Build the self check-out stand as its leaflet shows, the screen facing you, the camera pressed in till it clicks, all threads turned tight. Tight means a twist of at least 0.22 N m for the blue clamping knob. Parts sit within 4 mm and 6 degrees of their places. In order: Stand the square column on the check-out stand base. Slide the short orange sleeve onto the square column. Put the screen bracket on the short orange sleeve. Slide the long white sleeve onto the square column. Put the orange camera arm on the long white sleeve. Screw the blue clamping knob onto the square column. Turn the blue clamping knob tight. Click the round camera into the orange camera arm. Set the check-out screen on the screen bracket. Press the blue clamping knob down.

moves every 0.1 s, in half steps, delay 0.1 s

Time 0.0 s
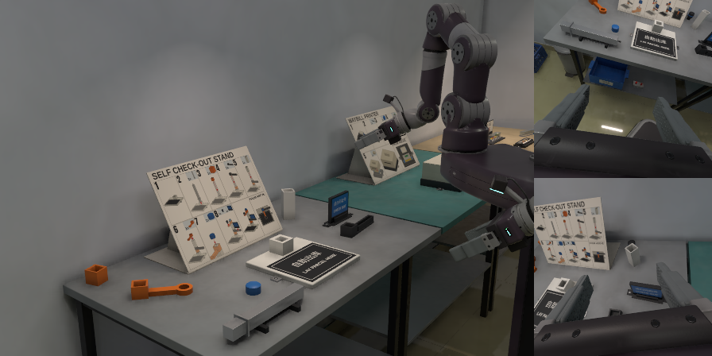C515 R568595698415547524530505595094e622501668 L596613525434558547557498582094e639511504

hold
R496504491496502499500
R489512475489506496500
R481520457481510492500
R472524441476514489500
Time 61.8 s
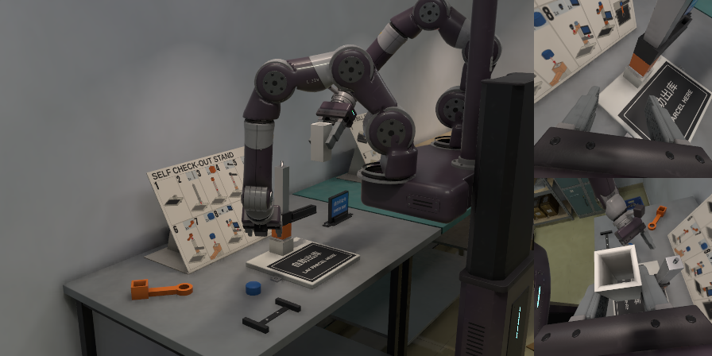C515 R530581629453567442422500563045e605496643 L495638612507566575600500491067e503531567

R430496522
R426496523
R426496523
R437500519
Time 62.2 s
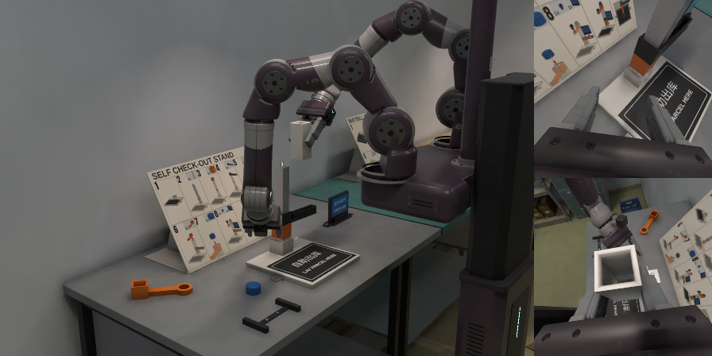C515 R516581633454567442422501563045e593500647 L494638612507566574600500491067e503531567

R454506515501500504500
R476516509
R493526505
R502526500
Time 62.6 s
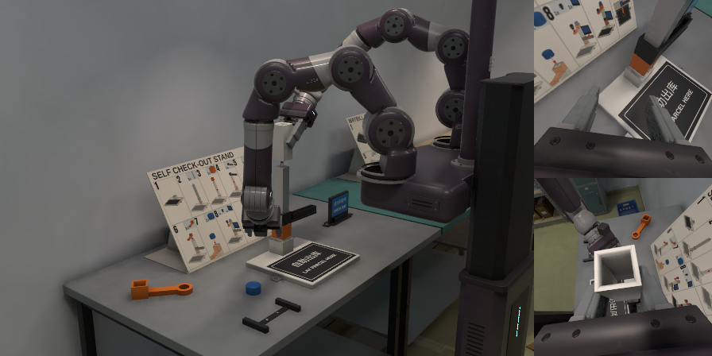C515 R505583636454567442422500562045e585505650 L494638612507566575600500491067e503531567

R502520500
R504518501
R504516501
hold
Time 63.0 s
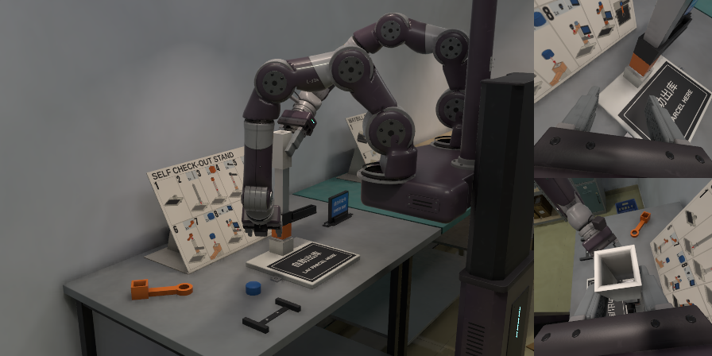C515 R504588636453567442422500562045e583507650 L494638612507566575600500491067e503531567

R502500500
hold
hold
R504520501
R504544501
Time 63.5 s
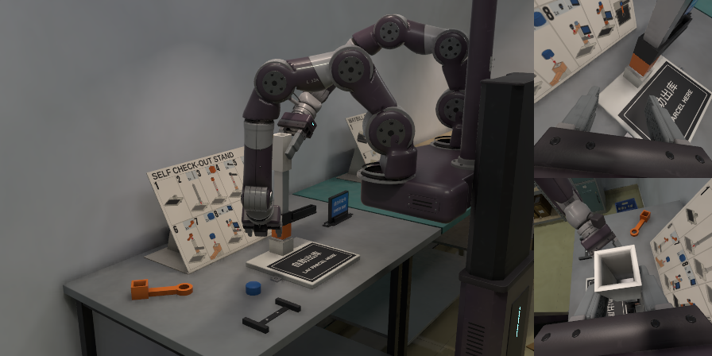C515 R504589636453567442422499563045e582508651 L494638612507566575600500491067e503531567

R504558499
R502560500
R504564501
R504564501
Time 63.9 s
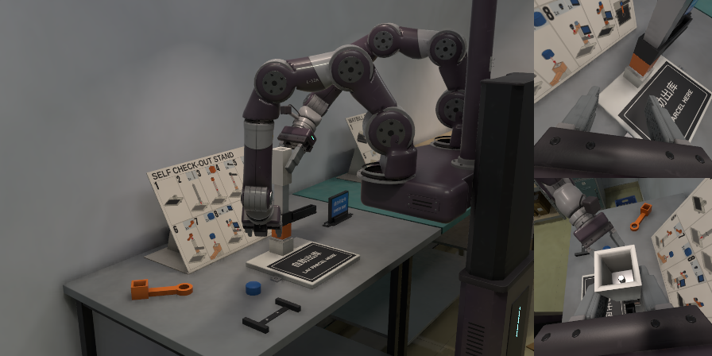C515 R504601636453567442422500562045e578515652 L494638612507566575600500491067e503531567

R506564499
R506558499
R504544501
R504532501
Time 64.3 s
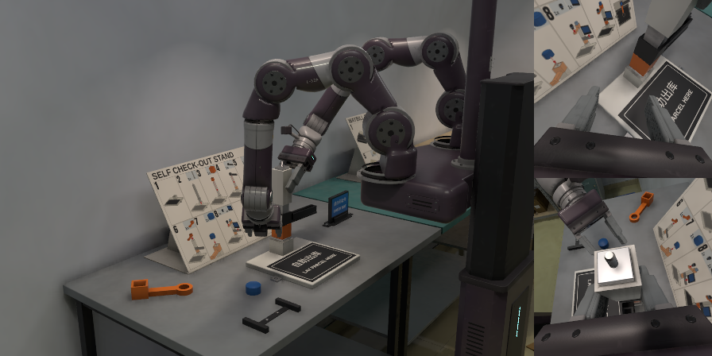C515 R504615636453566442422500562045e573524654 L494638612507566575600500491067e503531567

R506524501
R506518501
hold
R504508501
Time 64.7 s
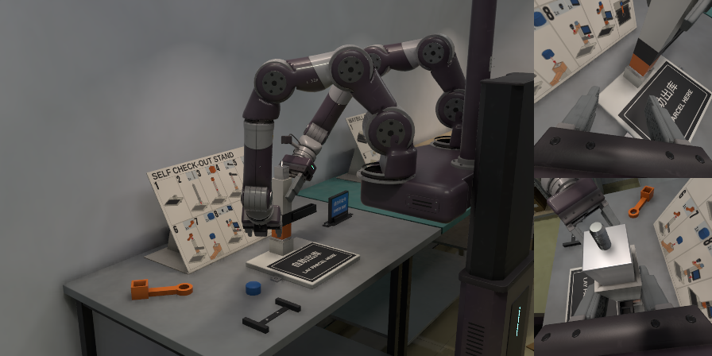C515 R504620636453566442422499562045e572528655 L494638612507566575600500491067e503531567

hold
hold
R504504501500500498522
R504500501
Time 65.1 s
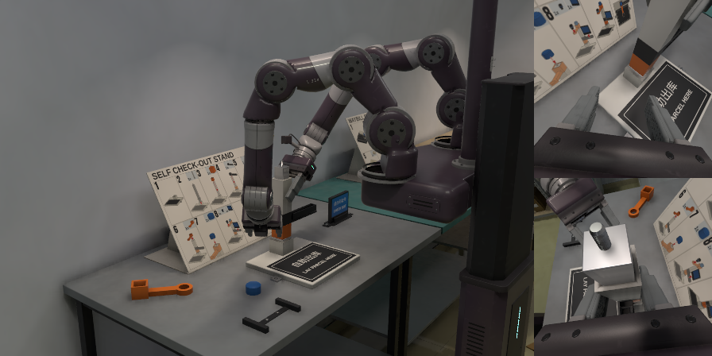C515 R504620636453566442422499562045e572529655 L495638612507566575600500491067e503531567

hold
R504494499
hold
hold
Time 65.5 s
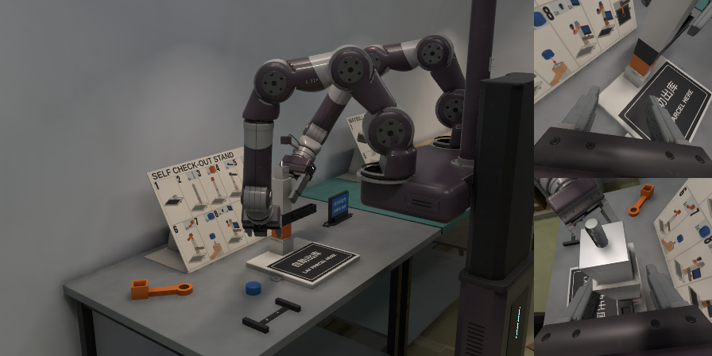C515 R504621636454567442422500562067e572528655 L494638612507566575600500491067e503531567

hold
hold
R512484513 L491500496498492500500
R523470525 L479500491498484498500
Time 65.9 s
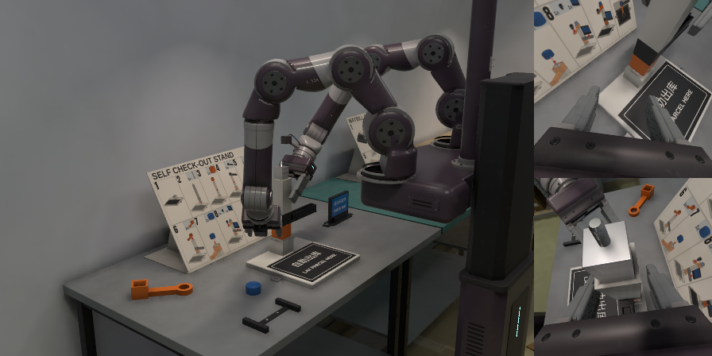C515 R504621636453567442422500562067e572528655 L494638612507566575600500491067e503531567

R529462535500502500500 L468502487497476497500
R534462542500504500500 L458504485495470497500
R539470557500510500500 L453504482495466495500
R542482572500516500500 L453504482495464495500
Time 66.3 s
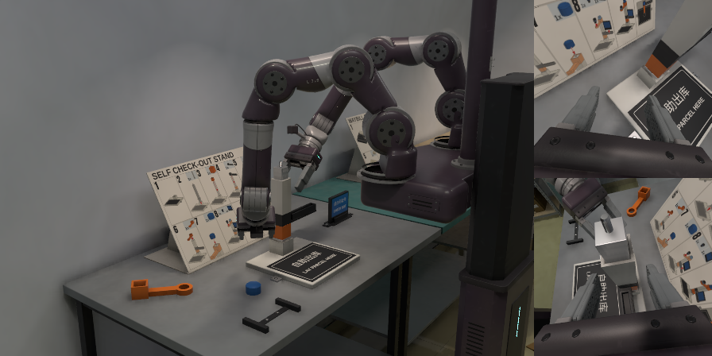C515 R510613643452567443423500564067e577522657 L487639609496568573600497508067e503531565

R542490581500522500500 L451506479495464495500
R545496587500526498500 L451504479495464497500
R544498589500526498500 L451504479495464497500
R544500589500526500500 L453504480495466497500
